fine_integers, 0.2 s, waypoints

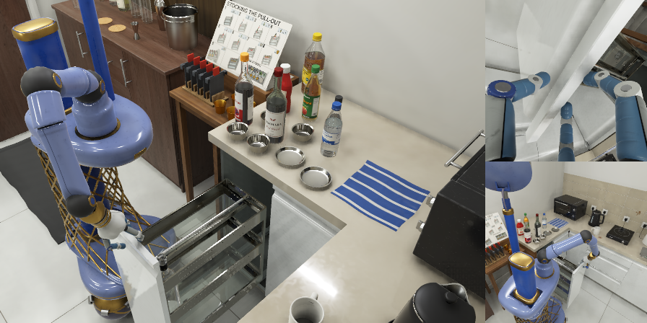R 431 -217 432, 7 42 -90, 16 89 43, 50, tips 0 -33 147, 28 17 147, -29 17 147. Base. Camera 1226 -712 1480, -45 62 -65, 81 59 1
43097,-21663,43226,2670,30216,6801,5037,0,-3264,14658,2836,1710,14699,-2893,1747,14693,0,0,0

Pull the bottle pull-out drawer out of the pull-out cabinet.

43185,-22034,45577,2666,30214,6805,4915,0,-3257,14661,2836,1662,14663,-2794,1633,14589,2,-2,-1
